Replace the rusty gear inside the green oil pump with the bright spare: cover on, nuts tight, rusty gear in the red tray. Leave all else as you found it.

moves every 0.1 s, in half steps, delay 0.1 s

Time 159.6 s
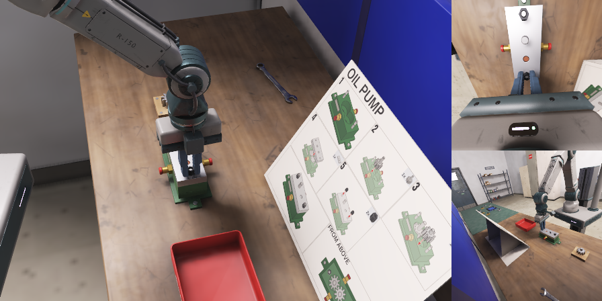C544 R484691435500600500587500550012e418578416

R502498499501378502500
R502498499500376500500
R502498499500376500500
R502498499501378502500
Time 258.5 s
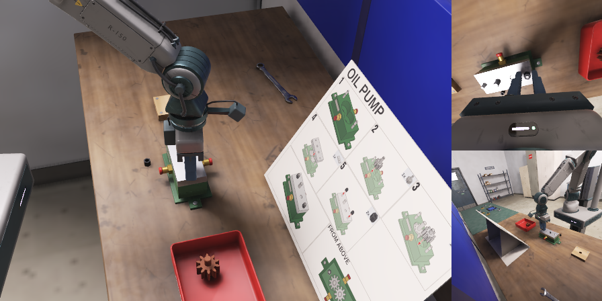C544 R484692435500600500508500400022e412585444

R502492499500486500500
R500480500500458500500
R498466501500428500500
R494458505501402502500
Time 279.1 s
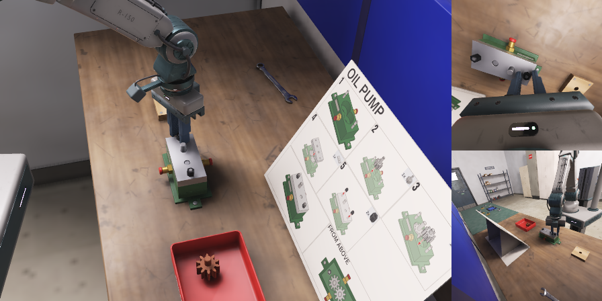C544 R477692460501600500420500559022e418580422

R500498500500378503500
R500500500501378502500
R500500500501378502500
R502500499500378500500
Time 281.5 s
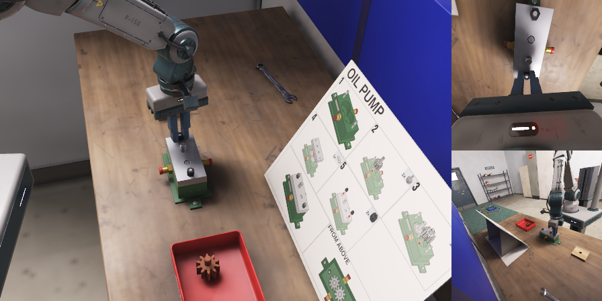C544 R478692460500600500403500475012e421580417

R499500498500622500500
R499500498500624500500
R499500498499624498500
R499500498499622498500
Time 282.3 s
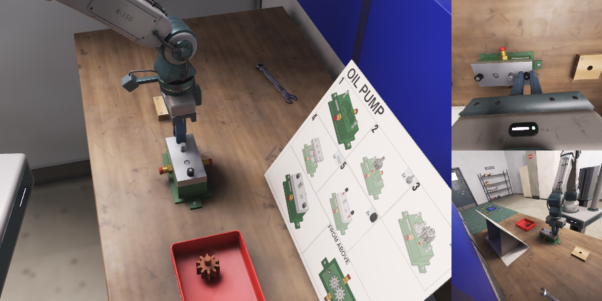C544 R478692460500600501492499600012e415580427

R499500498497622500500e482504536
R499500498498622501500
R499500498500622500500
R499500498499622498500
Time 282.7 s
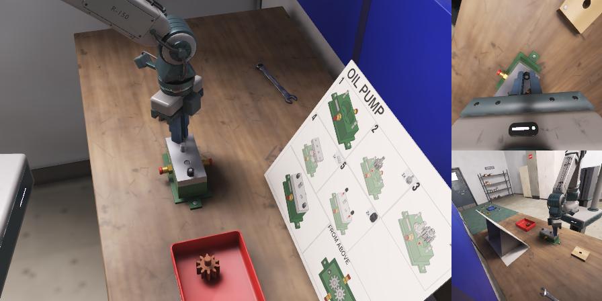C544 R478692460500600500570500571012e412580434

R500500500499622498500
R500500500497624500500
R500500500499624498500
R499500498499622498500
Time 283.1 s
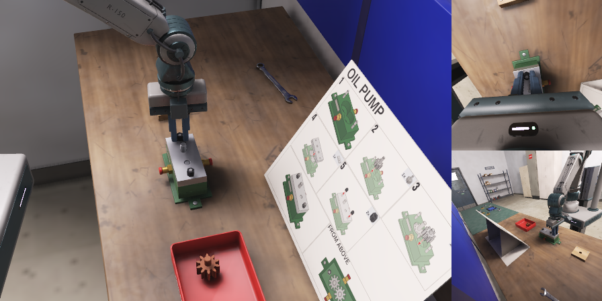C544 R478692460500600500600500492012e409582440

R500500500499622498500
R500500500499622498500
R500500500499618498500
R500500500499598498500
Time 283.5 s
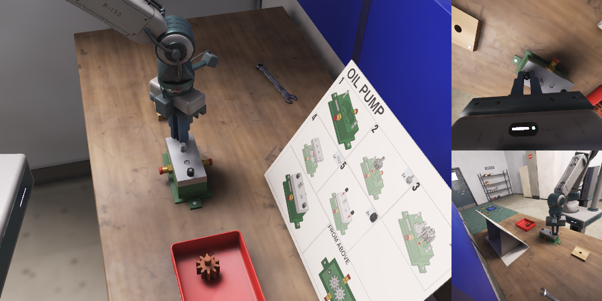C544 R478692460500600500559500419012e406584447

R500500500500572500500e486514535
R500500500500540500500
hold
hold
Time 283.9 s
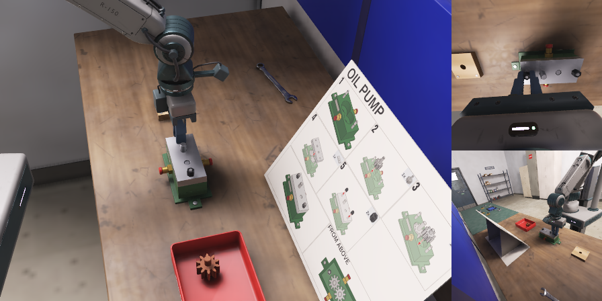C544 R478692460500600500528500404012e404586452

hold
R500500500500500500510
hold
hold
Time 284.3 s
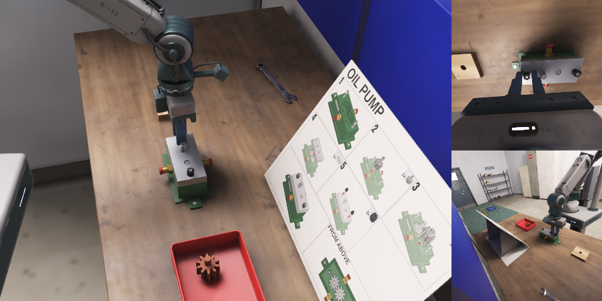C544 R478692460500600500528500404022e404586452

hold
R499500498500474500500
R499500498500428500500
R500500497500392500500
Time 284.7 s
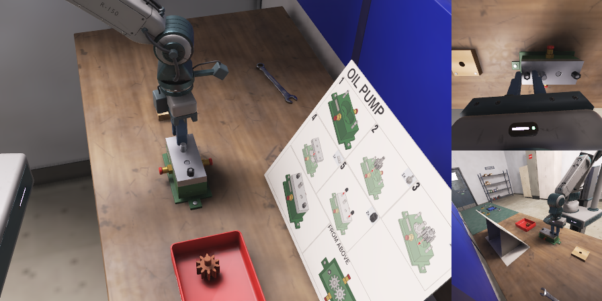C544 R477692460500600500549500413022e405585450

R502500499500378500500
R500500500501378502500
R500498500501378502500
R500498500501378502500
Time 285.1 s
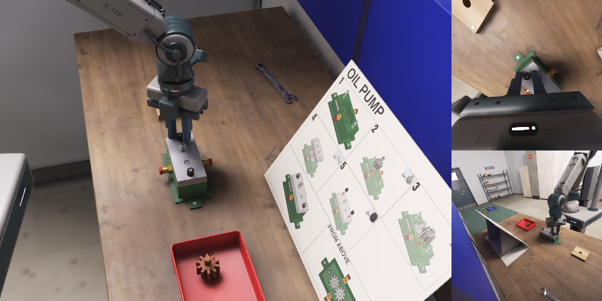C544 R478692460500600500598500480022e408582442

R500500500500376500500
R500500500500378500500
R500500500501378502500
R500498500501378502500
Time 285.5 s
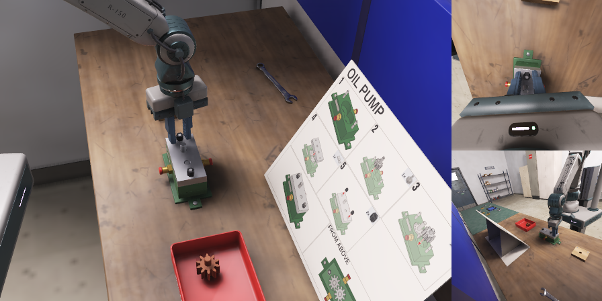C544 R477692460500600500579500562022e411580436

R500500500501378502500
R499500498501378502500
R500500500501378502500
R502500499500378500500
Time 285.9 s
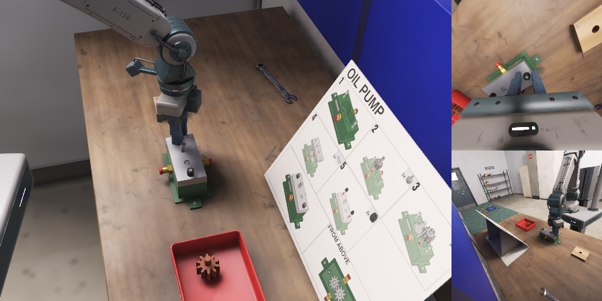C544 R477692460500600500504500600022e415580429

R500500500500378500500
R499500498498378501500
R499500498500378503500e512502479
R500500500501378502500
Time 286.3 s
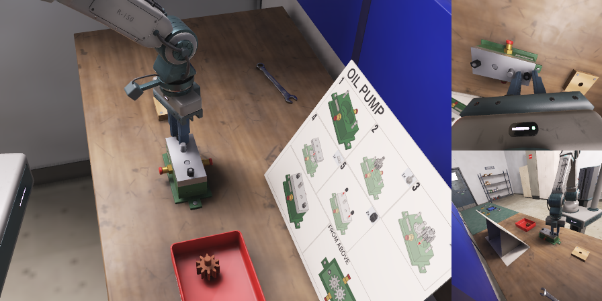C544 R477692460500600500427500568022e417580424

R500500500501378502500
R500498500500376500500
R500500500500376500500
R500500500501378502500
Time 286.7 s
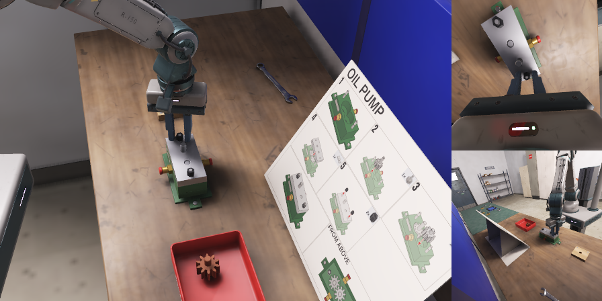C544 R477692460501600500401501487022e420580419

R499500498500378503500
R502500499501378502500
R500500500501378502500
R500500500501378502500
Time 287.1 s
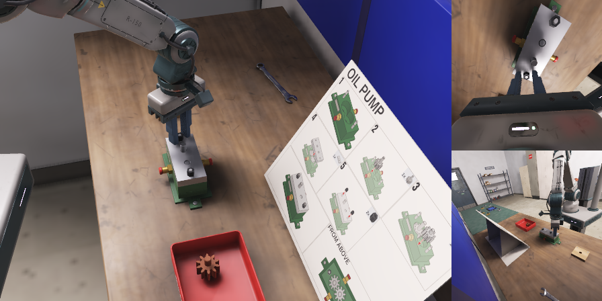C544 R478692460500600500445500416022e424582412

R500500500500378500500
R500500500500390500500
R500500500501414502500
R500500500501446502478
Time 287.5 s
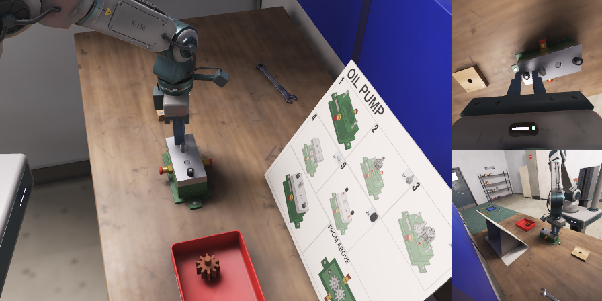C544 R477692460500600500518500402022e428584407

R500500500500476500500
hold
R499500498500500500500
R499500498500526500500
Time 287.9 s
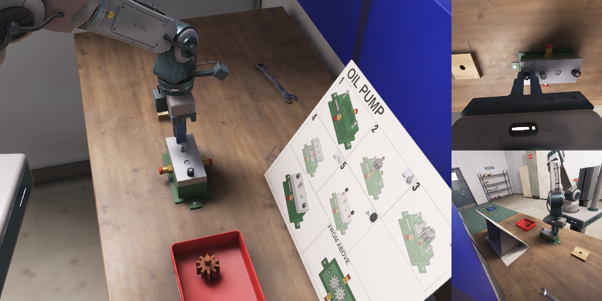C544 R478692460500600500529500404013e428584406

R499500498500572500500
R499500498500608500500
R499500498499622498500
R499500498499624498500
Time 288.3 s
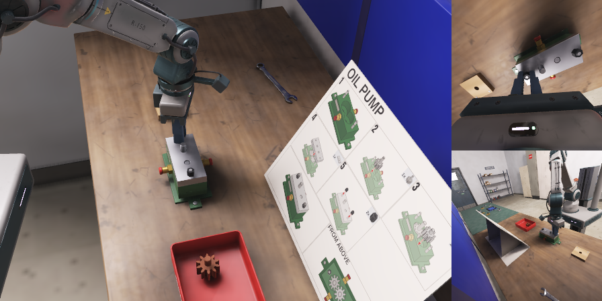C544 R478692460500600500466500406012e425582410

R499500498499624498500
R499500498499624498500
R500500500499624498500
R500500500499624498500
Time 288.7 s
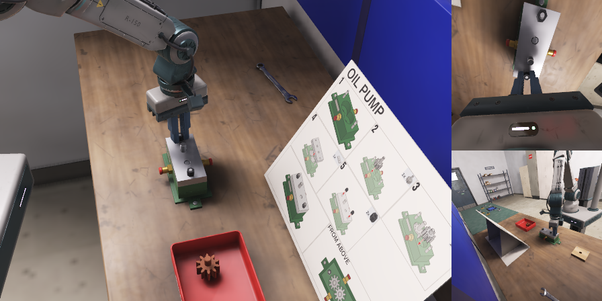C544 R478692460500600500406501466012e422580416

R500500500500624500500e482496536
R500500500500624500500
R500500500499622498500
R500500500499622498500
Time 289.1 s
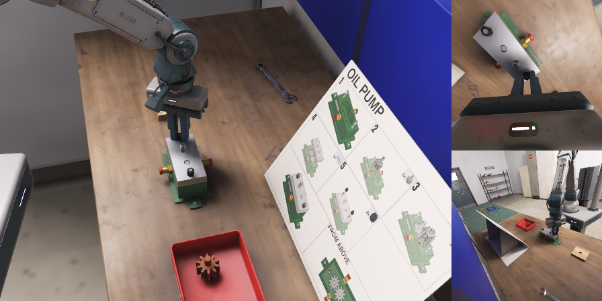C544 R478692460500600500414500551012e418580423

R500500500499622498500
R500500500499624498500
R500500500499624498500
R500500500499624498500
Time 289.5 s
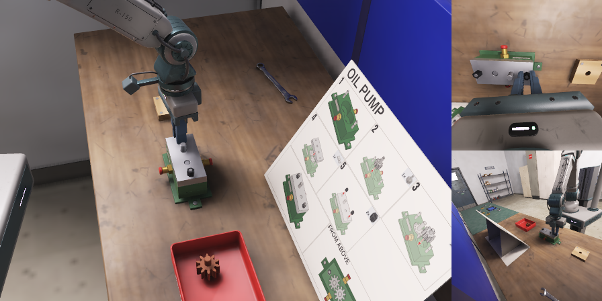C544 R477692460500600500484500599012e415580429

R500500500499622498500
R500500500499622498500
R500500500499622498500
R500500500499624498500
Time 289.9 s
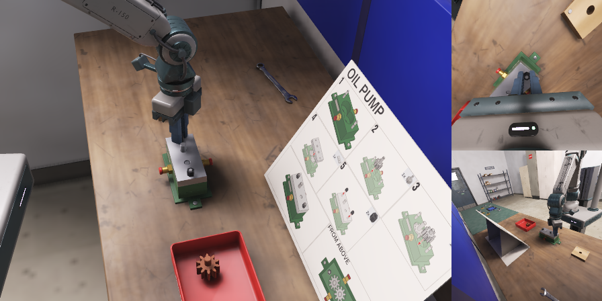C544 R478692460500600500565500576012e412580434

R499500498499624498500
R499500498499624498500
R499500498499622498500
R499500498499622498500
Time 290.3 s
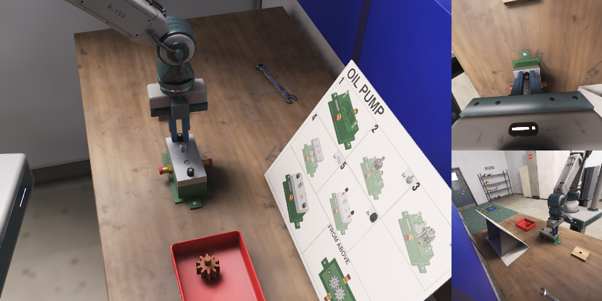C544 R478692460500600500600500499012e409582440

R499500498499624498500
R499500498499618498500
R499500498499604498500e483516538
R499500498500588500500
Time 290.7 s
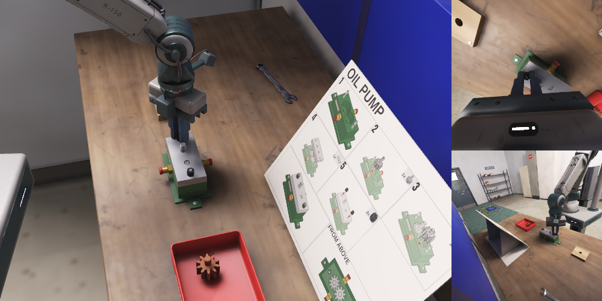C544 R478692460500600500568500427012e406584447

R499500498500572500500
R499500498500554500500
R500500500497538500500
R500500500498524501500
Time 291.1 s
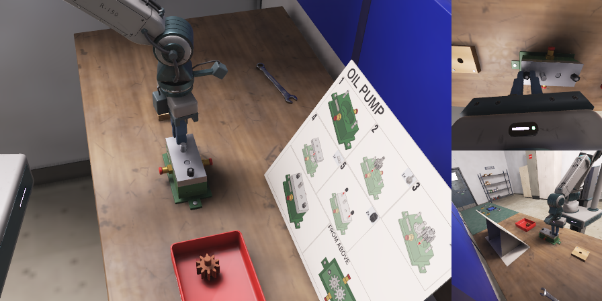C544 R477692460500600500534500406014e404586451

hold
hold
R500500500499500498510
R500500500499500498508
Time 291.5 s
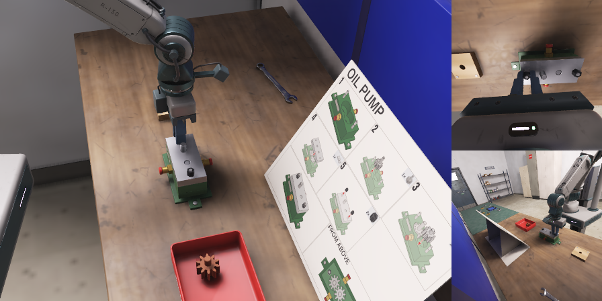C544 R477692460500600500529500404019e404586452

hold
hold
R502496499
R500478500e490496503
R499456498502498499500e476490501
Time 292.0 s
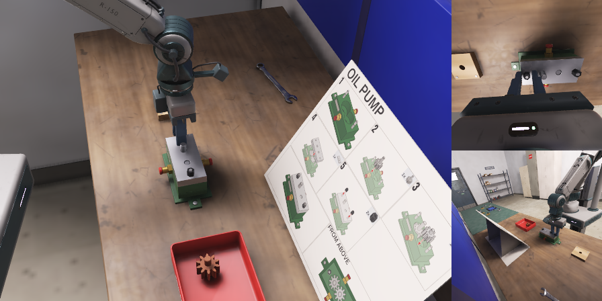C544 R478692460500600499529499404022e403586452

R496436498507484490500e458468477
R492426496511468477540e444444442
R480420487511450464540
R467422482511440454540
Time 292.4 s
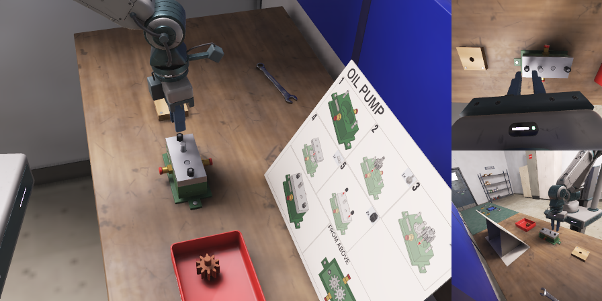C544 R476679460511599505543500410036e392576441

R459438478508440454540
R461454477502446456540
R467468479499452458520
R473478487497456462500
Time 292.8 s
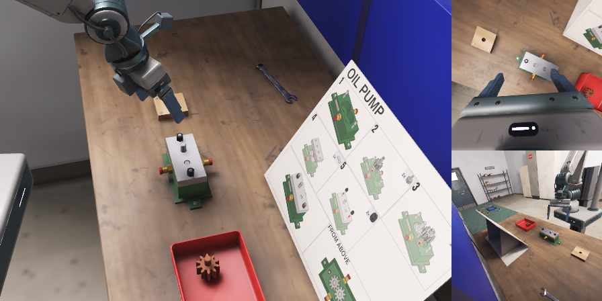C544 R469666455537591519573484434110e379565409

R484486492499468471500
R494494499498484484500
R498498501
hold
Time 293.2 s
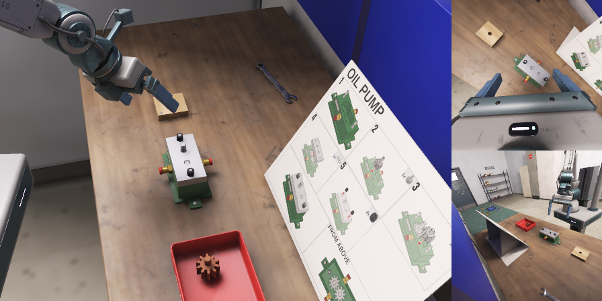C544 R466664454548584526580470448110e379565396

hold
hold
hold
hold
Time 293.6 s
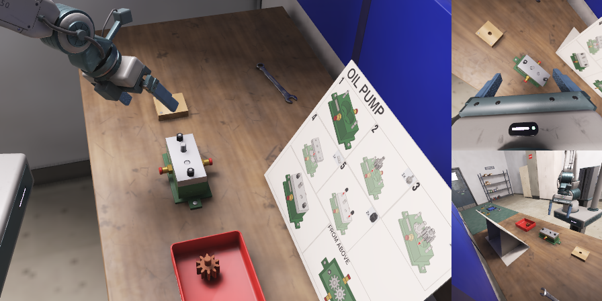C544 R466664454548584526580470448110e379565396

hold
hold
hold
hold
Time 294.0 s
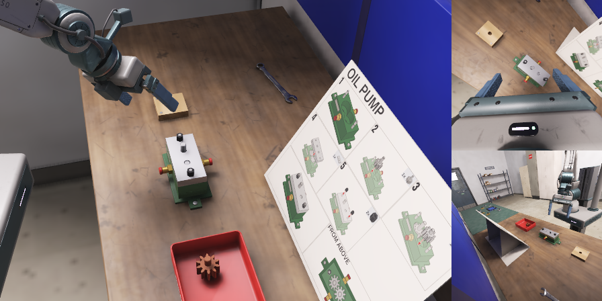C544 R466664454548584526580470448110e378565396

hold
hold
hold
hold
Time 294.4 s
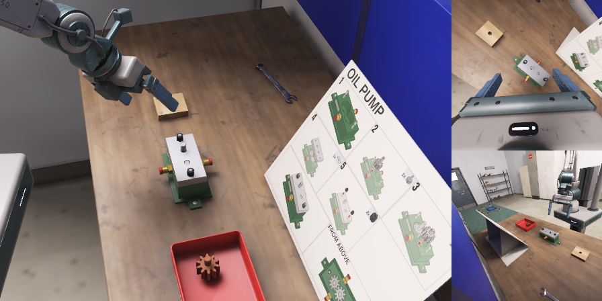C544 R466664454548584526580470448110e378565396

done
